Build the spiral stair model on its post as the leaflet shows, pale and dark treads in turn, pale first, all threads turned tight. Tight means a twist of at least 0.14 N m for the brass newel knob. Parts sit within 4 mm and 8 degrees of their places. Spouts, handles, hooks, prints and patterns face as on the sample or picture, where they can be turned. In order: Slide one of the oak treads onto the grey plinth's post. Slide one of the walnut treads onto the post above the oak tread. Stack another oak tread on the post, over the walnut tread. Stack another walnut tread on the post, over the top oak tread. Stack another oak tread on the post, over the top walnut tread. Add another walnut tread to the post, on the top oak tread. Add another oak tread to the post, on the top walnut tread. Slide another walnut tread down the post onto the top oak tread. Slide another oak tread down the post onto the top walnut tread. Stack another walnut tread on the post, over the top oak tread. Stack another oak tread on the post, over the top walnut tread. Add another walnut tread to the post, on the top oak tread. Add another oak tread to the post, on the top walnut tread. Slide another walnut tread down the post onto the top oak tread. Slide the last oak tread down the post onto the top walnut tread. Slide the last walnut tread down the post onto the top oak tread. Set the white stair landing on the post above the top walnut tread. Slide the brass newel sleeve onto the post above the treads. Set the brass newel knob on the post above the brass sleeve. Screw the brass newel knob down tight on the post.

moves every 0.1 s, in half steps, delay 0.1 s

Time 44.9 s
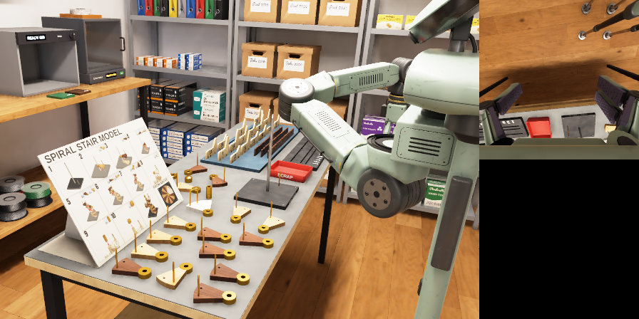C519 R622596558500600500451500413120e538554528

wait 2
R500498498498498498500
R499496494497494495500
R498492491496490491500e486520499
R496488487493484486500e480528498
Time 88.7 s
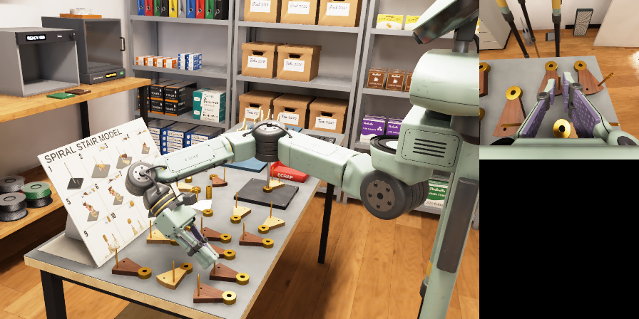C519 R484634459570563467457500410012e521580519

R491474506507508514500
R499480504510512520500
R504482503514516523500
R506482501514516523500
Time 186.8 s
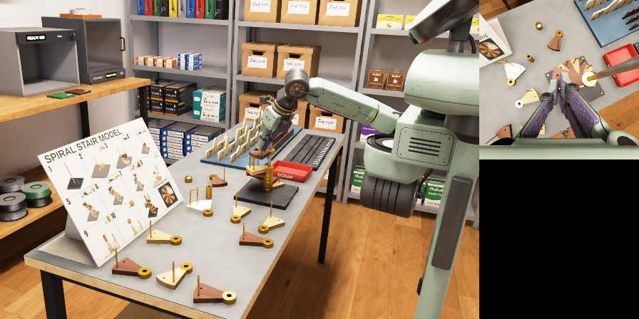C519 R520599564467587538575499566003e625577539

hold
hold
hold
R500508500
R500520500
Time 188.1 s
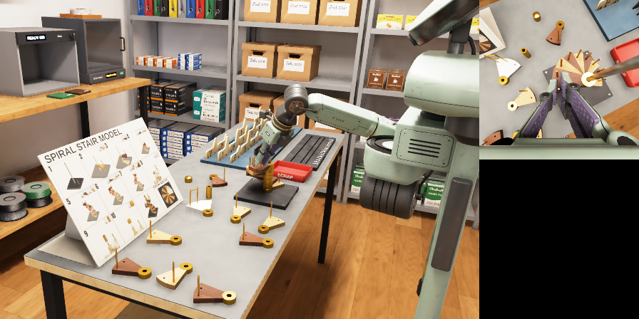C519 R520610564467587537574500567011e627585538

hold
R500500500
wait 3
R505490495
R510476490
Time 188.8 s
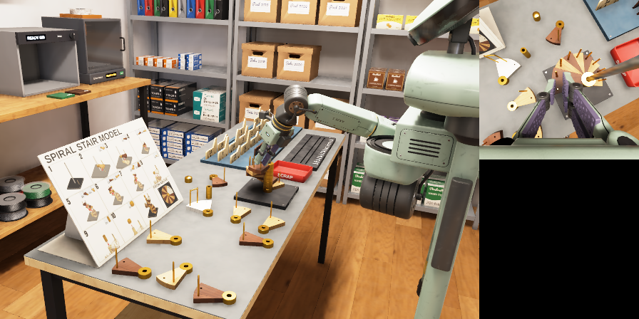C519 R520610564467587537574500567012e627584538

R515462485
R514454480500502500506
R500458471500506500500
R477468461500512500500
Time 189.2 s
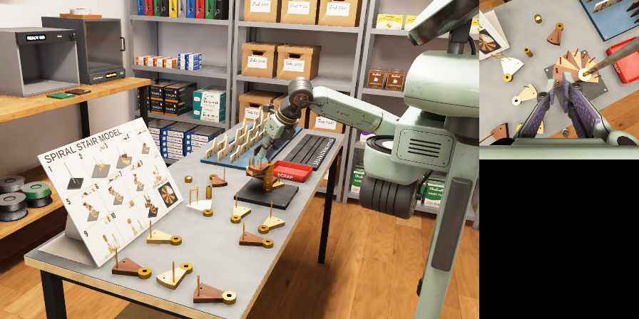C519 R523602560467586538575500566015e627579537

R454478446500518500500
R438486435498520500500
R430496431498522500500
R426504432500524500500
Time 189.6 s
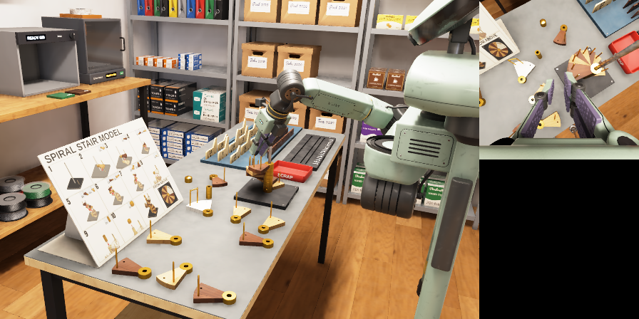C519 R512597548472587541583500555018e611567542

R424512432500524500500
R424518432500524500500e376468510
R427524436500524500500e375476502
R425530436500524502500
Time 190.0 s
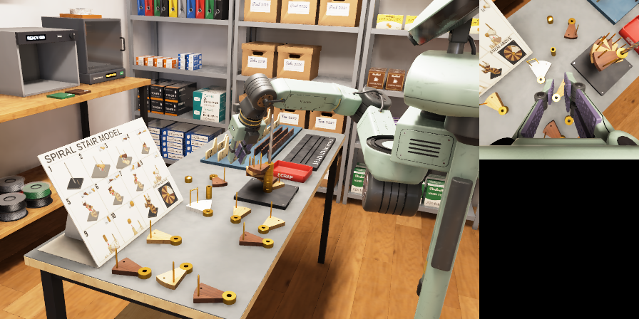C519 R496600533481587546592499539018e584559544

R425534436500526502500
R427532438500526500500
R427532438500526500500
R429534439500528502500
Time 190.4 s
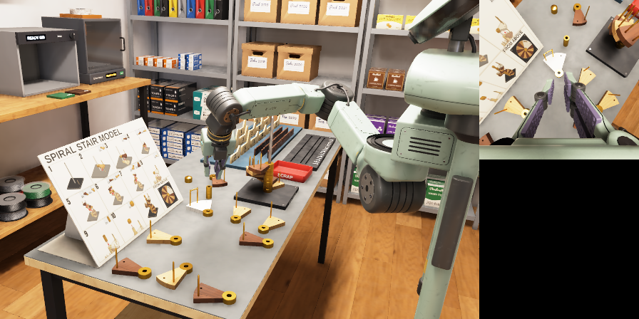C519 R479607520491587549598499520018e557557539

R429534439500528502500
R427534436500528500500e393506442
R425534434500528500500e398498431
R427530436500528502500e406506428
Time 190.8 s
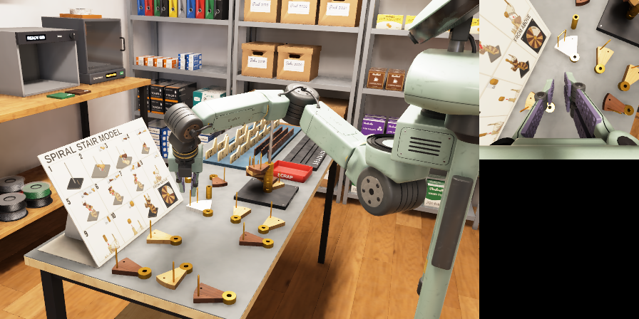C519 R463615506502587550600499498018e532558526

R429526439500528502500
R433526440500526502500e423516426
R443520448500522502500e441502429
R453514458500518502500e455504440
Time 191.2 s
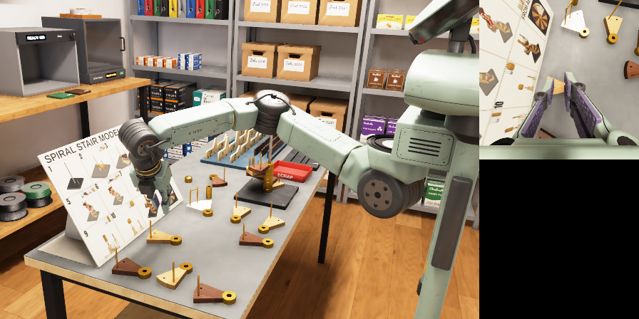C519 R448621493512586549597499477018e515560509

R471510474500510502500
R483508484500506502500
hold
R498500500
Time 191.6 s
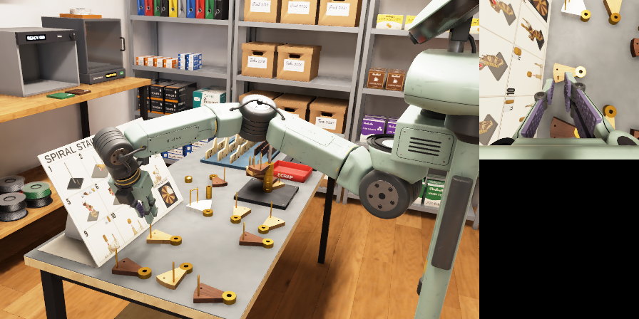C519 R442623488515587548595500470018e511562504

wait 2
R500500500
hold
R500502500
R501510504
